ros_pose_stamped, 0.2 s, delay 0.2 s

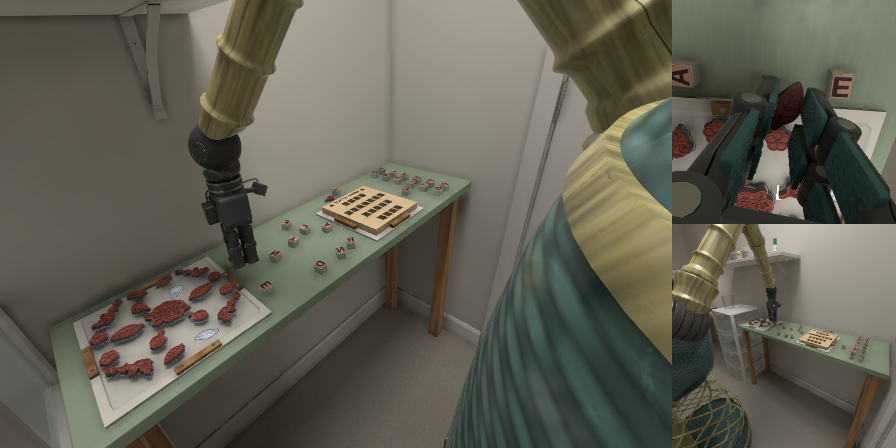R 695 -47 83, 1 3 -100, -98 21 0, 19. Base. Camera 158 164 453, 64 -58 -51, -70 -71 -8
pose: {position: {x: 0.6947, y: -0.0472, z: 0.0834}, orientation: {x: -0.627, y: 0.779, z: 0.009, w: 0.011}}
gripper: {position: 0.0192}
base: {forward: 0.0000, left: 0.0000, turn_left: 0.000}

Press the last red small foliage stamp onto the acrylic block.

pose: {position: {x: 0.6489, y: 0.0398, z: 0.0750}, orientation: {x: -0.642, y: 0.766, z: 0.015, w: 0.011}}
gripper: {position: 0.0000}
